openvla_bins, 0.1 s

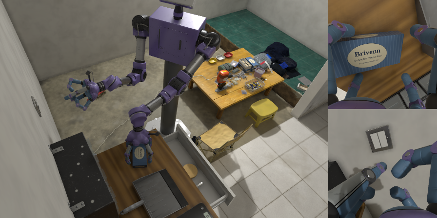R -535 -63 1337, -79 36 -50, -42 29 86, 14, tips 0 0 179, 34 0 132, 0 34 132, -34 0 132. L -145 269 1416, -2 87 49, 77 33 -55, 145, tips 0 82 179, 82 0 179, 0 -82 179, -83 0 179. Camera 1443, 5 -66 -75

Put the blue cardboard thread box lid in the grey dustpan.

128 128 128 128 128 128 20 128 128 128 128 128 128 128 128 128 128 128 128 128 130 130 128 129 128 158 128 128 128 128 128 128 128 128 128 128 128 128
